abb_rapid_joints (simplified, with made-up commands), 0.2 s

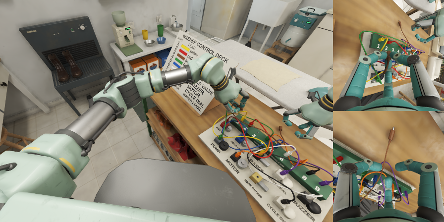R joints 62 70 -59 92 -137 115 -66, 455 -489 917, 0 1 -100, -68 -74 -1, 34, tips 0 -25 133, 22 12 132, -21 13 132. L joints 74 -1 -75 78 -117 68 -35, 500 -247 980, 2 -69 -72, 0 -72 69, 7, tips 0 12 146, 10 -6 146, -9 -6 146. Torso joints 375. Base. Camera 102 5 1404, 62 8 -78, 12 -99 0
T_ROB_R: MoveAbsJ [61.7,70.2,-59.4,92.4,-136.9,114.6,-65.9], v10, fine, tool0;
T_ROB_R: g_MoveTo 33.6;
T_ROB_R: Set_thumb [0.0,-24.7,132.7];
T_ROB_R: Set_index [21.9,11.9,132.1];
T_ROB_R: Set_middle [-21.4,12.5,132.4];
T_ROB_L: MoveAbsJ [74.4,-1.5,-75.1,77.7,-117.1,68.1,-35.0], v10, fine, tool0;
T_ROB_L: g_MoveTo 7.0;
T_ROB_L: Set_thumb [0.0,11.7,146.4];
T_ROB_L: Set_index [9.6,-6.4,146.3];
T_ROB_L: Set_middle [-9.4,-6.3,146.2];
Set_torso [374.9];
Set_base [0.0,0.0,0.0];

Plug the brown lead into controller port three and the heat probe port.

T_ROB_R: MoveAbsJ [60.9,70.2,-59.5,92.3,-136.8,113.5,-66.4], v40, fine, tool0;
T_ROB_R: g_MoveTo 33.4;
T_ROB_R: Set_thumb [0.0,-24.0,132.5];
T_ROB_R: Set_index [21.3,11.5,132.4];
T_ROB_R: Set_middle [-21.2,12.5,132.2];
T_ROB_L: g_MoveTo 25.4;
T_ROB_L: Set_thumb [0.0,-14.2,129.7];
T_ROB_L: Set_index [-21.1,11.9,119.9];
T_ROB_L: Set_middle [20.5,12.0,120.1];
Set_base [-0.2,-0.2,0.0];
